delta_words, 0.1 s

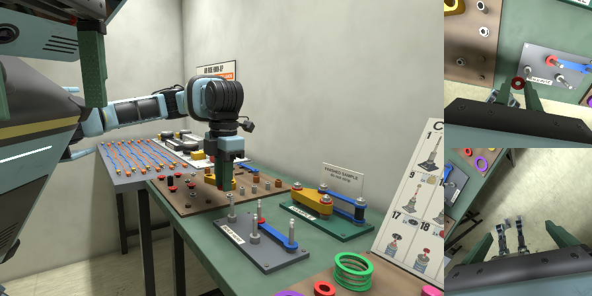R -139 7 226, 0 100 0, -10 0 -100, 110. L 2 225 611, -1 100 0, 47 1 -88, 27. Base. Camera 317, 0 22 98, 100 1 0

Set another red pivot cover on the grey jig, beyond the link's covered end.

R right 0 L right 19 down 8 near 14 tipaway 0 close 27 B500500500
